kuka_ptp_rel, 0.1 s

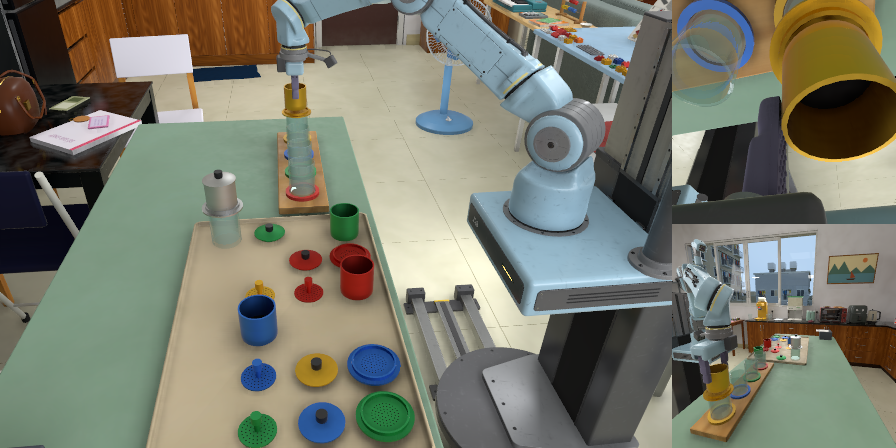R joints 48 52 12 60 -33 81 -59, 546 -445 978, 1 -1 -100, -2 -100 1, 57. Torso joints 518. Base. Camera 587 881 1428, -9 -84 -54, -99 11 0

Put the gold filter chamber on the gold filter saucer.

PTP_REL {A1 0.00, A2 0.24, A3 0.00, A4 0.31, A5 0.16, A6 -0.66, A7 0.32}
GRIP(47.5)
